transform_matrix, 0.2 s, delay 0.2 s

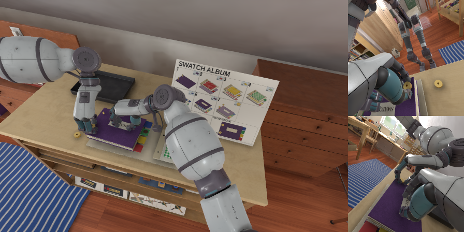R 693 4 99, -4 29 -96, -15 94 29, 27, tips 21 34 153, 30 81 155, 6 82 154. L 643 116 92, 0 0 -100, 91 42 0, 15, tips 22 -38 153, 33 -77 155, 9 -70 153. Base. Camera 369 -301 672, 61 19 -77, 37 -92 7
right matrix: -0.988 -0.149 -0.045 0.693 -0.156 0.945 0.288 0.004 -0.001 0.292 -0.957 0.099; gripper: 0.027; thumb: 0.021 0.034 0.153; index: 0.030 0.081 0.155; middle: 0.006 0.082 0.154
left matrix: -0.424 0.906 0.005 0.643 0.906 0.424 -0.002 0.116 -0.004 0.003 -1.000 0.092; gripper: 0.015; thumb: 0.022 -0.038 0.153; index: 0.033 -0.077 0.155; middle: 0.009 -0.070 0.153
base: 0.000 0.000 0.000

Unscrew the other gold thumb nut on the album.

right matrix: -0.988 -0.149 -0.047 0.693 -0.156 0.944 0.290 0.004 0.001 0.294 -0.956 0.095; gripper: 0.031; thumb: 0.021 0.030 0.154
left matrix: -0.452 0.892 0.006 0.643 0.892 0.452 0.003 0.118 0.000 0.006 -1.000 0.088; gripper: 0.000; thumb: 0.023 -0.048 0.150; index: 0.033 -0.068 0.153; middle: 0.009 -0.067 0.152
